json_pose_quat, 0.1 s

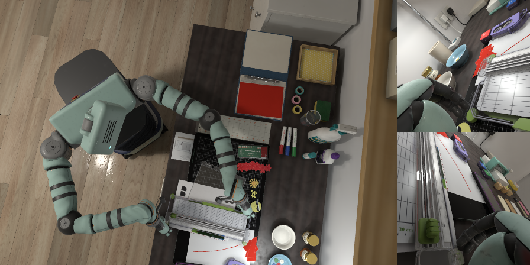R 705 -53 14, 4 0 -100, 100 -6 4, 37, tips 13 13 105, 18 63 106, 4 63 105. L 847 273 51, 14 1 -99, -99 -7 -14, 48, tips 12 -9 105, 18 -70 105, 3 -70 105. Camera 594 212 1238, -12 8 -99, 58 82 0
{"right": {"position": [0.705, -0.053, 0.014], "rotation": [0.014, 0.726, 0.687, 0.013], "gripper": 0.037, "thumb": [0.013, 0.013, 0.105], "index": [0.018, 0.063, 0.106], "middle": [0.004, 0.063, 0.105]}, "left": {"position": [0.847, 0.273, 0.051], "rotation": [0.052, -0.729, 0.681, -0.048], "gripper": 0.048, "thumb": [0.012, -0.009, 0.105], "index": [0.018, -0.070, 0.105], "middle": [0.003, -0.070, 0.105]}}

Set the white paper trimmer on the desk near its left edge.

{"right": {"gripper": 0.028, "thumb": [0.013, 0.018, 0.105], "index": [0.018, 0.057, 0.105], "middle": [0.004, 0.058, 0.105]}, "left": {"thumb": [0.013, -0.009, 0.105]}}
